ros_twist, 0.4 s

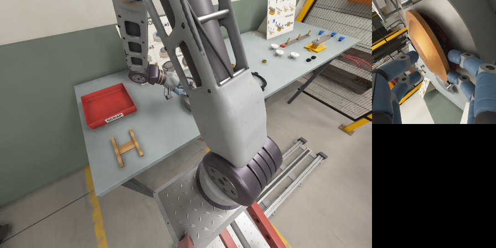R 689 -146 89, -27 -82 -51, 57 28 -77, 43, tips 18 -30 147, 18 29 146, -18 30 147, -18 -30 146. Base. Camera 284 151 490, 48 -31 -82, -54 -84 0

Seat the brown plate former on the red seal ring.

twist: {linear: {x: -0.003, y: -0.009, z: -0.001}, angular: {x: 0.03, y: 0.01, z: 0.28}}
gripper: {position: 0.048}
thumb: {thumb_x: 0.000, thumb_y: 0.000, thumb_z: 0.000}
index: {index_x: 0.000, index_y: 0.002, index_z: 0.000}
middle: {middle_x: 0.000, middle_y: 0.000, middle_z: 0.000}
ring: {ring_x: 0.000, ring_y: 0.000, ring_z: 0.000}
cmd_vel: {linear: {x: 0.000, y: 0.000}, angular: {z: 0.000}}
